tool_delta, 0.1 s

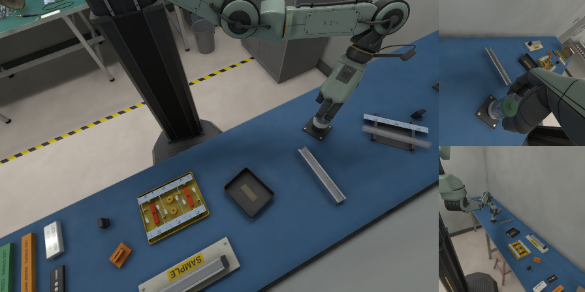R 316 555 427, 6 98 17, -64 17 -75, 47, tips 15 21 148, 32 88 150, 8 88 149, -14 52 67. Camera 689, -8 88 47, 100 9 0

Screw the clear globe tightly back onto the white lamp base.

R500501500502501513484t513525495i497489498m500492498r500500500
